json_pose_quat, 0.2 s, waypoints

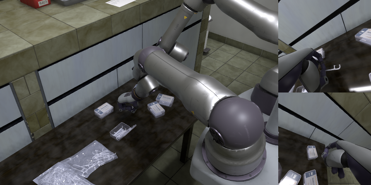R 576 -227 148, 2 -1 -100, 93 -37 2, 0, tips 36 86 104, 29 124 133, 5 28 83, -11 25 77. L 603 -20 40, 0 -1 -100, -95 -30 1, 0, tips 17 -44 112, 23 -55 114, 6 -32 83, -11 -29 74. Camera -106 651 941, 54 -57 -62, -73 -68 0
{"right": {"position": [0.576, -0.227, 0.148], "rotation": [0.010, 0.827, 0.562, 0.004], "gripper": 0.000, "thumb": [0.036, 0.086, 0.104], "index": [0.029, 0.124, 0.133], "middle": [0.005, 0.028, 0.083], "ring": [-0.011, 0.025, 0.077]}, "left": {"position": [0.603, -0.020, 0.040], "rotation": [0.007, 0.806, -0.592, 0.003], "gripper": 0.000, "thumb": [0.017, -0.044, 0.112], "index": [0.023, -0.055, 0.114], "middle": [0.006, -0.032, 0.083], "ring": [-0.011, -0.029, 0.074]}}

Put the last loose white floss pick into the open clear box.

{"right": {"middle": [0.005, 0.027, 0.083]}, "left": {"position": [0.591, 0.007, 0.048], "rotation": [-0.001, 0.803, -0.594, -0.040], "thumb": [0.018, -0.049, 0.110], "index": [0.023, -0.050, 0.111], "middle": [0.005, -0.032, 0.079], "ring": [-0.011, -0.029, 0.071]}}
